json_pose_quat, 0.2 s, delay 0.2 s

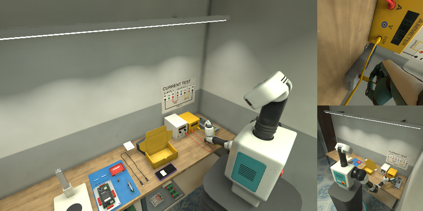R 449 -603 64, -20 -91 -37, 98 -20 -4, 0, tips 17 39 105, 19 53 107, 7 45 63, -10 42 56, -22 41 51. Base. Camera -76 586 999, 63 -60 -50, -70 -71 -4
{"arm": {"position": [0.449, -0.603, 0.064], "rotation": [0.342, 0.633, 0.532, -0.446], "gripper": 0.000, "thumb": [0.017, 0.039, 0.105], "index": [0.019, 0.053, 0.107], "middle": [0.007, 0.045, 0.063], "ring": [-0.010, 0.042, 0.056], "little": [-0.022, 0.041, 0.051]}, "base": [0.000, 0.000, 0.000]}

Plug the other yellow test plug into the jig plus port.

{"arm": {"position": [0.448, -0.603, 0.063], "rotation": [0.336, 0.632, 0.536, -0.448], "thumb": [0.019, 0.042, 0.103], "index": [0.020, 0.050, 0.103], "middle": [0.007, 0.045, 0.067], "ring": [-0.010, 0.041, 0.059], "little": [-0.021, 0.040, 0.054]}}
